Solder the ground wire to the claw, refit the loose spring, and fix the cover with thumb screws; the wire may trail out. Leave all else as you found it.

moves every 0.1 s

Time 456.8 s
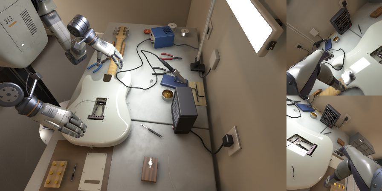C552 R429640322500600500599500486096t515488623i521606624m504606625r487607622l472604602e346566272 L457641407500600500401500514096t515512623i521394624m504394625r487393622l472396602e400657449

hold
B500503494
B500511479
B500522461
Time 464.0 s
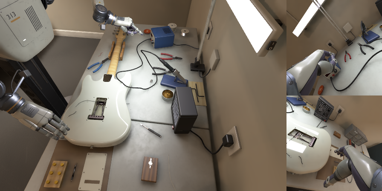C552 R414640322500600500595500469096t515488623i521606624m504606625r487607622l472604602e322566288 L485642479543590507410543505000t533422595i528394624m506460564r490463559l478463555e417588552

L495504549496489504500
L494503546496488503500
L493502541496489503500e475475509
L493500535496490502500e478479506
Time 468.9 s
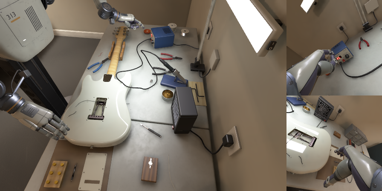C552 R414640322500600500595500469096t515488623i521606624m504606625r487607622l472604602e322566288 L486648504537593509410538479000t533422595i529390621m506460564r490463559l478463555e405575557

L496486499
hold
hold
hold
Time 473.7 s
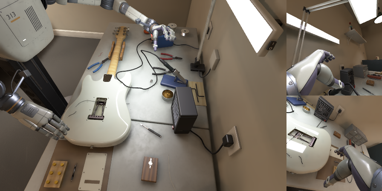C552 R414640322500600500595500469096t515488623i521606624m504606625r487607622l472604602e322566288 L524624426501533406447580527082t515502625i521407626m504403625r488404622l472402606e447608520

L515540494500501500500t500489500i500508499m500512500r500511500l500511503
L516544492t499488500i500511500m500512500r500511500l500511502
L516542490t500488500i500512500m500512500r500511500l500513501
L512534487t500490500i500512500m500512500r500512500l500509499
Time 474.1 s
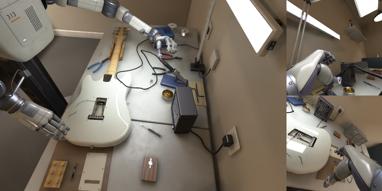C552 R414640322500600500595500469096t515488623i521606624m504606625r487607622l472604602e322566288 L530639423500533406447580528054t515487625i521419626m504418625r488417622l473418610e451615507

L507525483500500499500t500497500i500502500m500501500r500507500l500504499
L504516480t501481496i500510498m500505498r500505500l500503500
L502511478t500497500i500503500m500504500
L501508479t500494499i500505500m500503500
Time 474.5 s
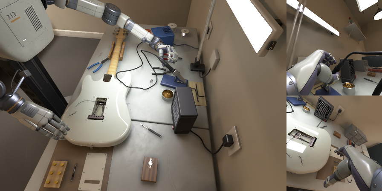C552 R414640322500600500595500469096t515488623i521606624m504606625r487607622l472604602e322566288 L532646416500533405448581528032t516474623i521429625m504425624r488425622l473423609e453620495

L500507480t501482495i500511498m500507499
L500505488t500504500i500498500m500501500
L500502494i500495501
Lt499514503
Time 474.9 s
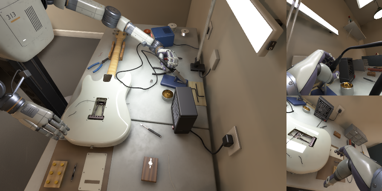C552 R414640322500600500595500469096t515488623i521606624m504606625r487607622l472604602e322566288 L532648411501533405448581528031t515474623i521429625m504428625r488426622l473424609e453621491

hold
hold
Lt500494500i500506500m500504500r500506500l500504500
hold
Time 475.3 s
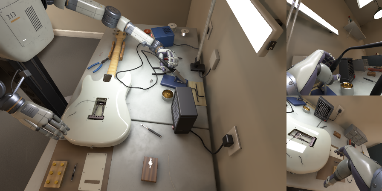C552 R414640322500600500595500469096t515488623i521606624m504606625r487607622l472604602e322566288 L532648411501533406448581528035t515479625i521429626m504428625r488427622l473425609e453621491

Lt500494500i500506500m500504500r500506500l500504500
Lt500495500i500506500m500504500r500506500l500505500
Lt500496500i500506500m500504500r500506500l500505500
Lt500496500i500506500m500504500r500506500l500505500
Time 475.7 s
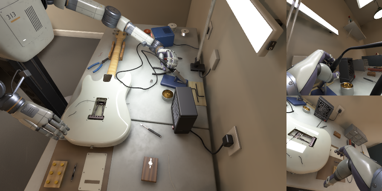C552 R414640322500600500595500469096t515488623i521606624m504606625r487607622l472604602e322566288 L532648411501533406448581528021t515471624i521437626m504434625r488436622l473431609e453621491

Lt500496500i500506500m500504500r500506500l500505500
Lt500496500i500506500m500504500r500501499l500505500
Lt500495500i500506500m500504500l500505500
Lt500495500i500507499m500504500r500500499l500505500
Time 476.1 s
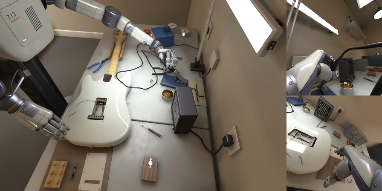C552 R414640322500600500595500469096t515488623i521606624m504606625r487607622l472604602e322566288 L532648411501533406448581528010t515467625i521444626m504439625r488437622l472438609e453621491

Lt500495500m500505500l500505500
Lt500500499i500502499m500505500l500505500
Lt500500499m500505500l500505500
Lt500498499m500500499l500506500
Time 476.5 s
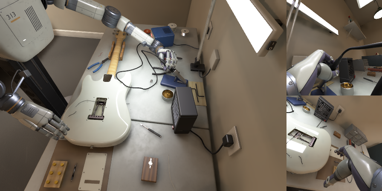C552 R414640322500600500595500469096t515488623i521606624m504606625r487607622l472604602e322566288 L532648411501533406448581528006t515466624i521446626m504444626r487437622l472444609e453621491

Lt502479493i499511496m500503498r500502499
Lt505462482i498520491m501508495r500505498
Lt507454471i498526486m501513493r501507498l501503499
Lt506457472r501507498l502504498
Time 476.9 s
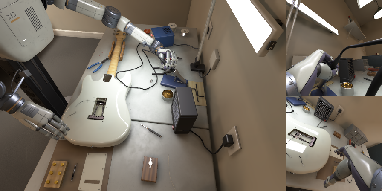C552 R414640322500600500595500469096t515488623i521606624m504606625r487607622l472604602e322566288 L532648411501533406448581528000t516459623i522449625m505445624r487438621l472447610e454621490

Lt505460474m500512494r501507498
Lt505461475r501508497
Lt505462476i498526486l503503499
hold
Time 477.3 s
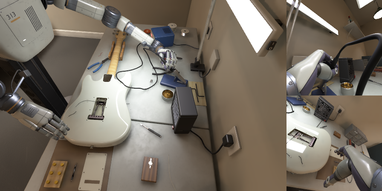C552 R414640322500600500595500469096t515488623i521606624m504606625r487607622l472604602e322566288 L532648411501533405448581528000t516458622i521448625m504446624r488438621l471449609e453621490

hold
Ri501500500r500492501l500499501
Ri502500500m501500500r500462496l502480507
Rm502500500r502438471l505448498
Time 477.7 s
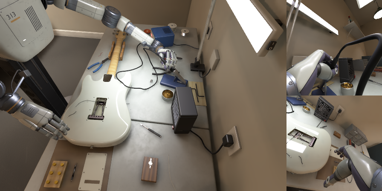C552 R414640322500600500595500469096t515488623i522605624m504606625r487591623l472598605e322566288 L532648411501533405448581528000t516458622i521448625m504446624r488439621l471449609e453621490

Ri502500500m502500500r503448450l507439471
Rr503476452l505461452
Rl502488465
Rl500500484 Lt505462477l505502499
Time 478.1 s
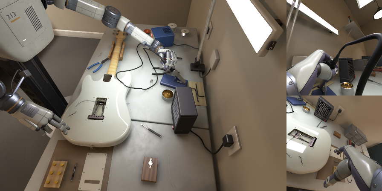C552 R414640322500600500595500469096t515488623i524605624m506606625r490540568l479538565e322566288 L532648411501533405448581528000t516458622i521448625m504446624r488439621l471450609e453621491

Rl500501495
Rt500511501i500485501m500488500 L497497501
Rt500512501 L490491504
Rt500513501i500488500m500488500 L482483507e492492541
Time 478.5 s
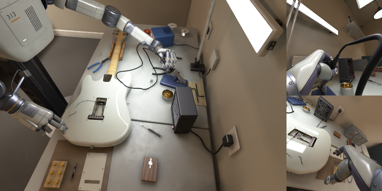C552 R414640322500600500595500469083t515497624i524592626m506597625r490540567l478539560e322566288 L531647411501533406448581528000t516458622i521448625m504446624r488439621l472449609e453621494

Rt500512500i500489500m500488500 L476478509
Rt500512500i500488500m500488500 L471474511
Rt500511500i500489500m500488500 L467470512t504463478r500508497l504502499
Rt500511500i500488500m500488500 L464468515500501501500
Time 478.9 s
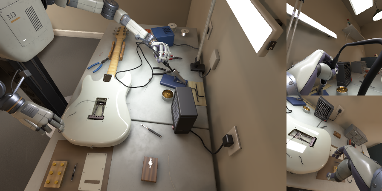C552 R414640322500600500595500469054t515511624i524579626m506582625r490540567l478539560e322566288 L521638416501533406448581528000t516458622i521448625m504446624r488439621l472449609e448617512

Rt500510500i500489500m500488500 L462467519501503502500
Rt500510500i500494500m500493500 L462471527503507505500
Rt500504500i500497500m500495500 L464473534505511508500
Rt500503500m500497500 L466476539506514509500
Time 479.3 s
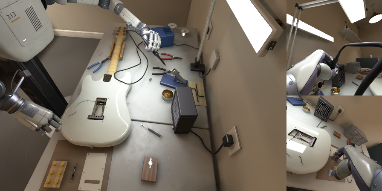C552 R414640322500600500595500469033t515522625i524569626m506571625r490540567l478539560e322566288 L507627425493536407446577534000t516458622i521448625m504446624r487439621l472450609e441607529

Rt500502499i500498499m500498499r500500499 L466477541507515510500r501509496l505501499
Rt501511497i499494498m500494498r500500498l501500498 L466478542507515510500
Rt500503500i500498500m500498500r500500499l501500499 L466478542507515511500
Rt500508499i499497500m500496500r500501498l500500498 L466479542507515511500
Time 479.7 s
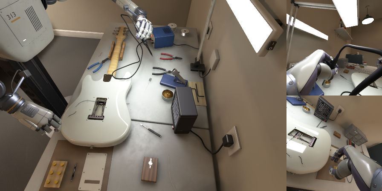C552 R414640322500600500595500469021t516529623i523565624m506566624r490540565l479539559e322566288 L494619441472542414444566550000t516458622i521448625m504446624r487439621l472449608e434594541

Rt499496501i500504501m500503501r500500501l500500501 L466479541507516511500
Rl500500501 L466479541507516510500t503463478l505501499
Rt500495501 L466479540507515510500
Rm500501500 L470481536507513509500
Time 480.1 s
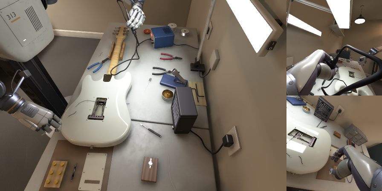C552 R414640322500600500595500469027t515526624i523568625m506568625r490540566l479539560e322566288 L480612456451544425447554566000t516458622i521448625m504446624r487439621l472449608e425586548

L475485530506511508500t503464479l504500499
L484489521504508505500
L492495510502505503500
hold
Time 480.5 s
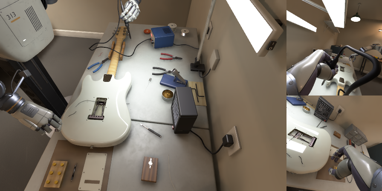C552 R414640322500600500595500469028t515525624i523568625m506569625r490540566l479539560e322566288 L473607465440544433451546574000t516458622i521448625m504447624r487439621l472448608e421583551

hold
hold
hold
hold
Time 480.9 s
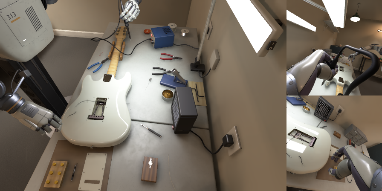C552 R414640322500600500595500469028t515525624i523568625m506569625r490540566l479539560e322566288 L473607465439544434451545575000t516458622i521448625m504447624r487439621l472448608e421584550

hold
hold
Lt503465480l504500500
R502501498501501499500
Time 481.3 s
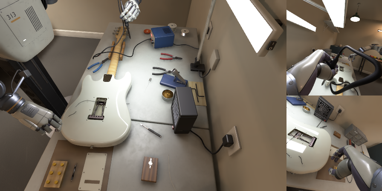C552 R414640322500600500595500469028t515525624i523568625m506569625r490540566l479539560e322566288 L473607465439544434451546575000t516458622i521448625m504447624r487439621l472448608e421584550

R505502496502503499500e500512499
R509503493503505498500e498522498
R513505492504506498500
R516507492505507497500
